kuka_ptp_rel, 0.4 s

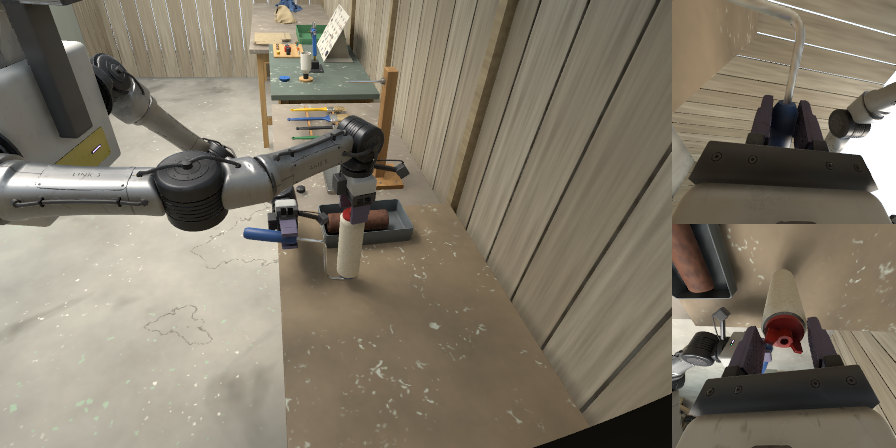R joints 88 -1 -83 41 84 -93 18, 678 -4 236, 0 1 -100, 40 -91 -1, 54. L joints 30 26 -46 93 122 -34 10, 530 6 128, 24 -97 2, 1 2 100, 28. Torso joints 384. Base. Camera 654 -708 753, -1 78 -62, 100 5 4

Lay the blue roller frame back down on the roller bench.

R: PTP_REL {A1 -0.03, A2 0.03, A3 0.04, A4 0.08, A5 -0.01, A6 0.00, A7 -0.13}
R: GRIP(14.2)
L: GRIP(0.8)
